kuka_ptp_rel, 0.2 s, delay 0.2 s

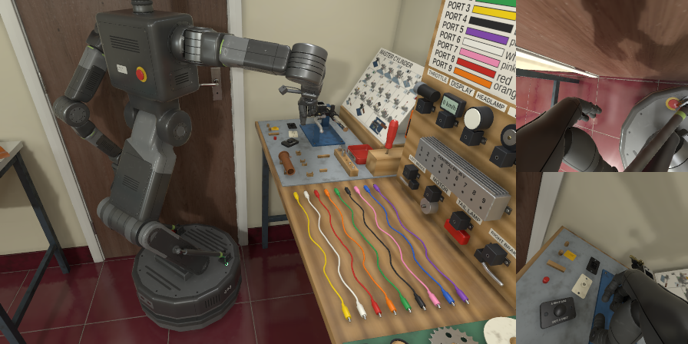R joints 78 84 -106 108 88 -27 -14, 391 -374 916, 1 -1 -100, 83 56 0, 10, tips 18 29 106, 18 65 108, 7 43 74, -10 41 66, -21 39 60. L joints -44 6 1 76 3 -39 89, -71 257 531, -11 -55 -83, 5 -84 54, 96, tips 15 12 123, 21 -106 124, 4 -106 125, -13 -107 122, -28 -104 102. Torso joints 383. Base. Camera -740 -973 1484, 68 50 -54, 59 -81 0

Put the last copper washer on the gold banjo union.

R: PTP_REL {A1 -3.79, A2 2.02, A3 -1.01, A4 -1.13, A5 12.54, A6 -2.28, A7 -21.96}
R: GRIP(9.9)
